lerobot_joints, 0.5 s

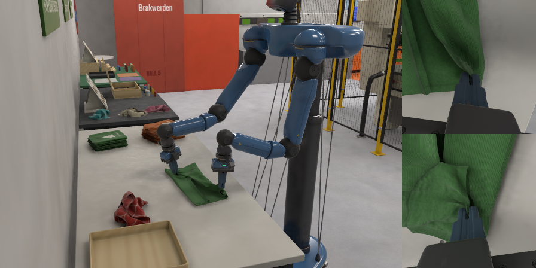R joints -12 37 52 -2 -103 -98, 582 -119 36, -23 -8 -97, 91 33 -24, 3. L joints -8 4 106 0 -107 -97, 461 160 54, 5 -1 -100, -96 27 -5, 3. Torso joints 697. Base. Camera 1165 1528 800, -38 -87 -31, -91 40 0
{"right_j1.pos": -11.6, "right_j2.pos": 37.0, "right_j3.pos": 52.4, "right_j4.pos": -1.7, "right_j5.pos": -103.4, "right_j6.pos": -98.2, "right_grip.pos": 3, "left_j1.pos": -8.3, "left_j2.pos": 4.0, "left_j3.pos": 106.5, "left_j4.pos": 0.1, "left_j5.pos": -107.3, "left_j6.pos": -97.4, "left_grip.pos": 3, "t1.pos": 696.6, "forward.pos": 0.0, "left.pos": 0.0, "turn_left.pos": 0.0}

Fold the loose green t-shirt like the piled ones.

{"right_j1.pos": -11.6, "right_j2.pos": 37.1, "right_j3.pos": 52.2, "right_j4.pos": -1.7, "right_j5.pos": -103.3, "right_j6.pos": -98.2, "right_grip.pos": 0, "left_j1.pos": -7.4, "left_j2.pos": -0.8, "left_j3.pos": 112.9, "left_j4.pos": -0.8, "left_j5.pos": -107.9, "left_j6.pos": -85.3, "left_grip.pos": 0, "t1.pos": 696.6, "forward.pos": 0.0, "left.pos": 0.0, "turn_left.pos": 0.0}
